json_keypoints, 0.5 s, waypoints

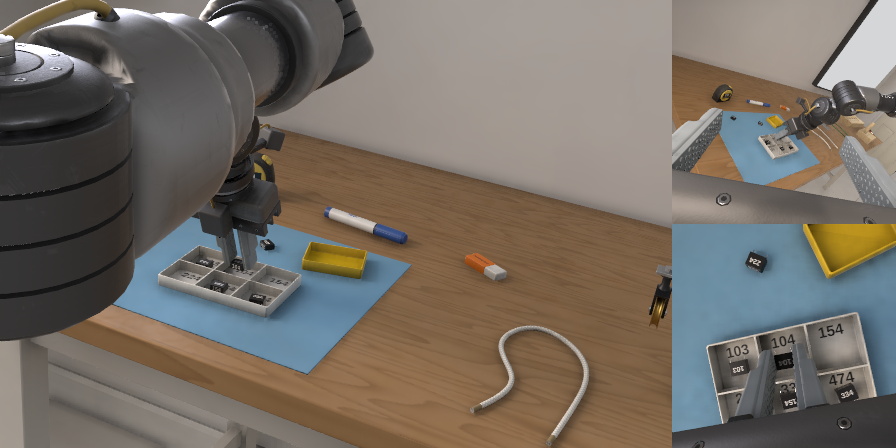R 704 -69 33, 38 -1 -92, -1 -100 0, 17. L 508 322 288, 67 -74 -7, -69 -66 31, 110. Camera -209 -501 536, 87 29 -41, 36 -92 11
{"right": {"points": [657.8, -67.8, 144.3, 704.0, -50.0, 33.4, 703.4, -87.5, 33.5]}, "left": {"points": [426.8, 409.9, 296.4, 463.0, 278.9, 308.4, 552.2, 364.3, 267.8]}}

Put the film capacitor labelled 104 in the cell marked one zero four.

{"right": {"points": [658.0, -67.9, 130.3, 704.4, -45.1, 19.5, 703.6, -92.5, 19.6]}, "left": {"points": [426.8, 409.4, 296.6, 462.9, 278.3, 308.6, 552.1, 363.7, 268.0]}}
